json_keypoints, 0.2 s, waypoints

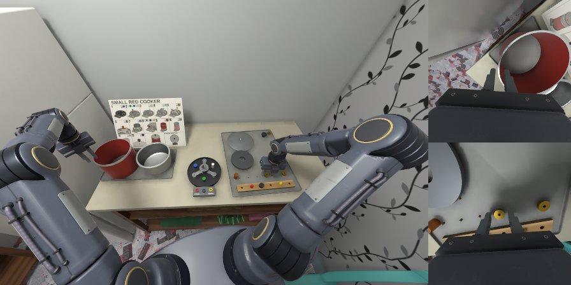R 361 -395 830, -1 0 -100, -27 -96 0, 38. L 578 437 966, -1 0 -100, 55 -83 0, 18. Base. Head -14 47. Camera 50 -20 1505, 66 -17 -74, -25 -97 0
{"right": {"points": [361.6, -394.6, 950.4, 368.9, -366.8, 830.3, 353.1, -422.7, 830.5]}, "left": {"points": [579.2, 437.4, 1085.6, 589.0, 421.4, 965.5, 567.7, 453.3, 965.6]}, "base": [0.0, 0.0, 0.000], "head": [-0.251, 0.825]}

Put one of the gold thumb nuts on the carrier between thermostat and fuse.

{"right": {"points": [360.4, -393.9, 940.1, 368.0, -366.2, 820.0, 352.2, -422.1, 820.2]}, "left": {"points": [579.0, 437.4, 1085.7, 588.7, 421.3, 965.7, 567.4, 453.2, 965.8]}, "base": [0.0, 0.1, 0.000]}
